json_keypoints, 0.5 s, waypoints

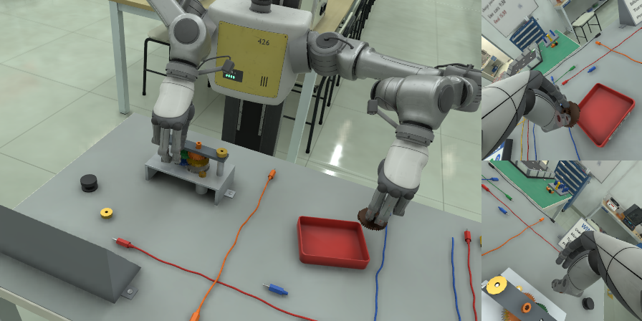R 662 -15 141, 0 0 -100, 100 4 0, 31, tips 15 27 134, 26 74 135, 7 75 135, -11 44 71. L 673 403 128, 0 0 -100, -100 10 0, 9, tips 16 -36 134, 26 -63 136, 7 -61 136, -11 -46 63. Camera 1286 244 648, -78 -15 -61, -27 96 11
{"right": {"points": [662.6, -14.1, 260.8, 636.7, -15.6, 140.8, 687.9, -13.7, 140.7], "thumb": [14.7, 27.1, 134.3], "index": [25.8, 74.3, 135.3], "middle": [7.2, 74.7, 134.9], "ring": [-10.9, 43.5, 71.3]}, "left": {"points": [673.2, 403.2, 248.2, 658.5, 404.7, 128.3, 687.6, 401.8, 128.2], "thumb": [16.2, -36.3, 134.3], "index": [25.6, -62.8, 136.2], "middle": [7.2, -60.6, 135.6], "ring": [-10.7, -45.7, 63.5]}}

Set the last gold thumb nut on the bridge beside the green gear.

{"right": {"points": [757.6, -127.7, 186.9, 735.9, -143.1, 67.0, 778.7, -113.1, 66.8], "thumb": [14.9, 27.2, 134.3], "index": [25.6, 74.8, 135.4], "ring": [-10.9, 43.0, 70.6]}, "left": {"points": [673.3, 403.0, 248.3, 663.1, 404.1, 128.3, 683.0, 402.1, 128.3], "thumb": [16.2, -42.7, 132.5], "index": [24.6, -58.2, 134.8], "middle": [7.2, -58.6, 134.7], "ring": [-10.7, -45.7, 63.4]}}
